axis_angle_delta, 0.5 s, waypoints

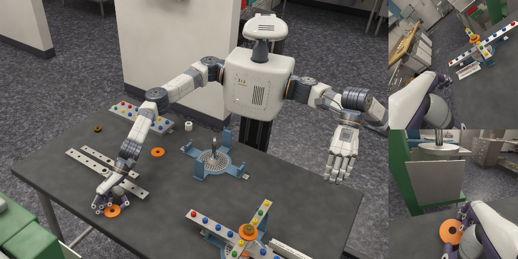R 863 -256 0, 38 38 -85, 73 -69 2, 33, tips 17 14 109, 15 80 110, 6 44 74, -10 40 66, -21 39 59. L 556 383 214, 0 0 -100, -100 0 0, 96, tips 15 12 123, 21 -106 124, 4 -106 125, -13 -107 122, -28 -104 102. Base. Camera 1465 308 971, -73 -32 -61, -41 91 2

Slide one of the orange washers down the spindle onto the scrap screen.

right position: -0.1 -0.2 0.1; rotation: -0.70 0.69 -0.15 0.3; gripper: 1.8; thumb: -0.2 0.4 -0.1; index: 0.1 -0.5 -0.2; middle: 0.0 0.0 -0.6; ring: 0.0 0.0 -0.6; little: 0.1 0.1 -0.4
left position: 0.2 0.0 0.0; rotation: 0.10 0.99 0.10 0.1
base: 0.0 0.0 0.0
